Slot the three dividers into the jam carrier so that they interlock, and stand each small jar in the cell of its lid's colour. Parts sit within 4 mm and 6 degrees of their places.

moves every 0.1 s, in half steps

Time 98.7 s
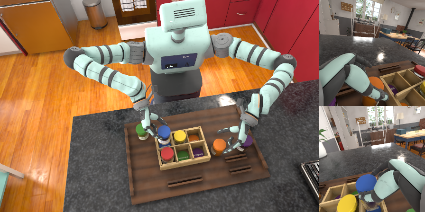C556 R495674338574561472465500406029t513510604i513566605m505538553e407640410 L553684329419557492490499600048t513502605i513419606m505464562e633667414

R499498504
hold
hold
R498506500502500498500
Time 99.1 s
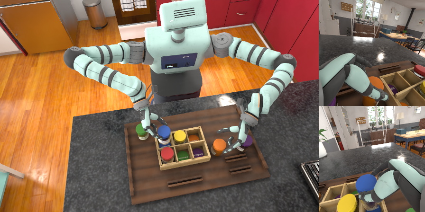C556 R495674338574562473465500406029t513510604i513566605m505538553e407640410 L553684330419557492490499600048t513502605i513419606m505464562e633667414

R496518499
R498532502500500498500
R500544502
R500546502
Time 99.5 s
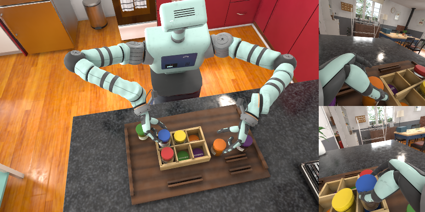C556 R495683337575561473466501406029t513510604i513566605m505538553e407643408 L553684330419557492490499600048t513502605i513419606m505464562e633667414

R499542504
R499532504
R499520504
R500508502
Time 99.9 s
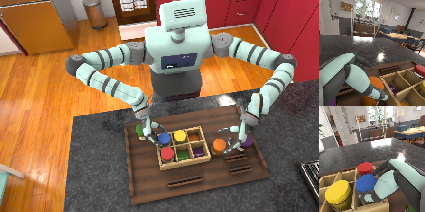C556 R495690338575561473466501406029t513510604i513566605m505538553e406646406 L553684330419557492490499600048t513502605i513419606m505464562e633667414

hold
hold
R500498502t501513499i501487498 L500518502t500499500i500502500
Rt500504500i500496500 L502536502498500502500t500493500i500507500
